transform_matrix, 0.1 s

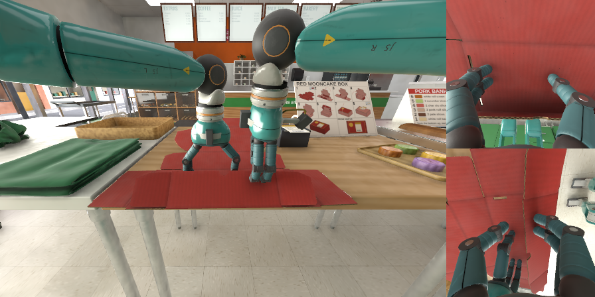R 501 -77 60, 19 1 -98, -98 2 -19, 41, tips 0 -29 145, 12 30 147, -12 29 146. L 536 29 19, 4 1 -100, 0 -100 -1, 93, tips 0 55 145, 12 -54 147, -12 -55 146. Base. Head 0 22. Camera 199 0 228, 93 0 -37, 0 -100 0
right matrix: -0.019 -0.982 0.190 0.501 -1.000 0.021 0.010 -0.077 -0.014 -0.190 -0.982 0.060; gripper: 0.041; thumb: 0.000 -0.029 0.145; index: 0.012 0.030 0.147; middle: -0.012 0.029 0.146
left matrix: 0.999 -0.005 0.035 0.536 -0.005 -1.000 0.006 0.029 0.035 -0.006 -0.999 0.019; gripper: 0.093; thumb: 0.000 0.055 0.145; index: 0.012 -0.054 0.147; middle: -0.012 -0.055 0.146
base: 0.000 0.000 0.000
head: 0.000 0.385

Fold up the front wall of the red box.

right matrix: -0.016 -0.979 0.203 0.479 -1.000 0.018 0.010 -0.086 -0.013 -0.203 -0.979 0.091; gripper: 0.034; index: 0.012 0.022 0.145; middle: -0.012 0.022 0.145
left matrix: 1.000 -0.006 0.030 0.535 -0.006 -1.000 -0.007 0.030 0.030 0.007 -1.000 0.007; gripper: 0.091; thumb: 0.000 0.055 0.146; middle: -0.012 -0.052 0.148
head: 0.000 0.388
